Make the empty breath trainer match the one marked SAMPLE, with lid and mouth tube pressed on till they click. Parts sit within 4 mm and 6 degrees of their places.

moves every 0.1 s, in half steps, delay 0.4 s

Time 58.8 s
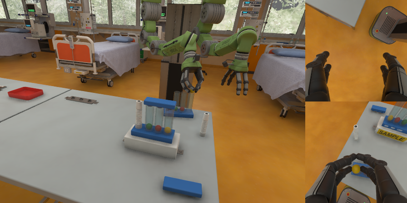C524 R551563439509581442401500484000t518494646i518507646m482517646r482482647e510530542 L609567461499600499486501599126t518574647i518426647m482426647r482574647e593526533

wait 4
Rt500494500i500504500m500500499r500501499
R500496503t500481501i500518501m500509500r500492500
Rt500479501i500526501m500515500r500486500
Rt500479500i500522500m500514500r500486500
Rr500492500
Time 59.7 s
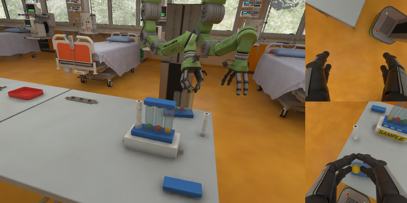C524 R551563439509581442401500484000t518494646i518507646m482517646r482482647e510529542 L609567461499600499486501599126t518574647i518426647m482426647r482574647e593526533

Rt500494500
Rt500499500m500501500r500499500
hold
Rt500501500i500499500
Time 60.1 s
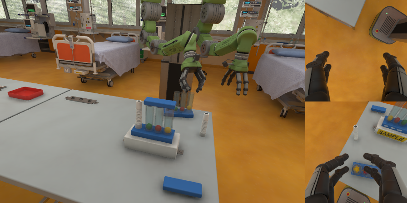C524 R551563439509581442401500484046t518469647i518531647m482531646r482469647e510529542 L609567461499600499486501599126t518574647i518426647m482426647r482574647e593526533

R497496503
R497486503
R498472504
R500456503
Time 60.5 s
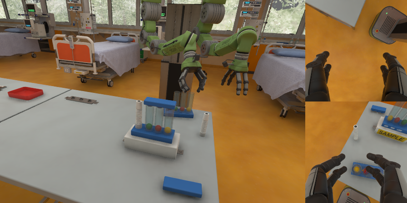C524 R551563439509581442401500484051t518466647i518534646m482533646r482467646e510529542 L609567461499600499486501599126t518574647i518426647m482426647r482574647e593526533

R500450503
R499456501
R499470501
R499482501
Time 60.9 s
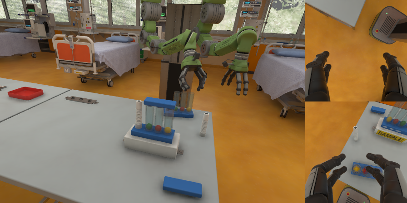C524 R551560439509581442401500484050t518467647i518533647m482533646r482467646e510528542 L609567461499600499486501599126t518574647i518426647m482426647r482574647e593526533

hold
hold
hold
B501500502
